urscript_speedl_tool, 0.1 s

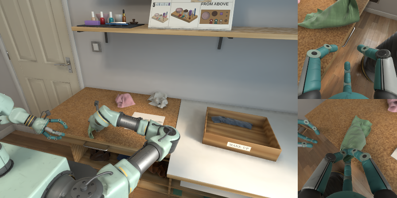R -293 555 735, -45 64 62, 86 50 11, 0, tips 0 -4 148, 6 4 148, -10 7 149. L -489 617 730, 77 61 16, 47 -39 -79, 57, tips 0 37 146, 31 -18 146, -32 -19 146. Base. Camera 666, 0 47 88, 100 -1 0

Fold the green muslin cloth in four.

speedl(in_tool([0.098, -0.021, -0.043, -0.16, 0.11, 0.43]), a=5) # right
rq_move(242) # right
set_thumb([0.000, 0.000, 0.000]) # right
set_index([0.000, 0.000, 0.000]) # right
set_middle([0.000, 0.000, 0.000]) # right
speedl(in_tool([0.000, 0.000, 0.000, -0.03, -0.02, -0.04]), a=5) # left
rq_move(151) # left
set_thumb([0.000, -0.024, 0.000]) # left
set_index([-0.013, 0.008, -0.002]) # left
set_middle([0.013, 0.009, -0.001]) # left
set_base([0.000, 0.000, 0.00])
